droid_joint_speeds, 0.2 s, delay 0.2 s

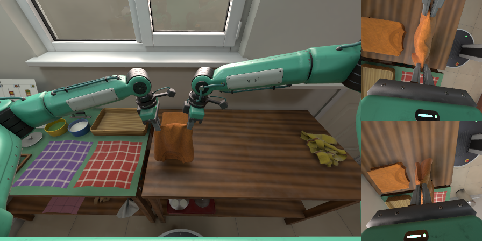R joints 109 26 -112 106 -74 63 164, 538 -38 248, 1 17 -98, -100 0 -1, 6. L joints 83 37 -80 110 90 -87 -17, 532 95 246, -1 -18 -98, -100 0 1, 8. Torso joints 648. Base. Head 0 45. Camera 137 0 681, 70 0 -71, 0 -100 0

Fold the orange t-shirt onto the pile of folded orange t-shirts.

[-0.11, -0.07, 0.00, -0.26, 0.01, 0.01, -0.19, 0.96, -0.05, -0.06, -0.02, -0.26, -0.05, 0.04, -0.20, 0.92, 0.000, 0.000, 0.000, 0.00, 0.00, 0.00]
